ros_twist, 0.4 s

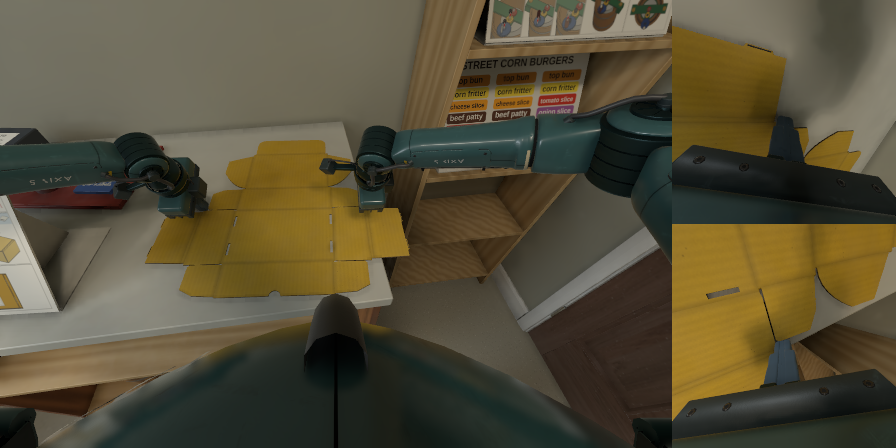R 556 -67 14, 37 0 -93, 93 4 37, 0. L 543 307 15, 39 1 -92, 92 4 39, 0. Base. Head 0 50. Camera 105 0 471, 64 0 -77, 0 -100 0

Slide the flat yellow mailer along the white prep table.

right_twist: {linear: {x: -0.017, y: -0.021, z: 0.000}, angular: {x: 0.01, y: 0.00, z: 0.25}}
right_gripper: {position: 0.000}
left_twist: {linear: {x: -0.105, y: -0.026, z: -0.002}, angular: {x: 0.01, y: 0.00, z: 0.24}}
left_gripper: {position: 0.000}
cmd_vel: {linear: {x: 0.000, y: 0.000}, angular: {z: 0.000}}
head: {pan: 0.00, tilt: 0.00}
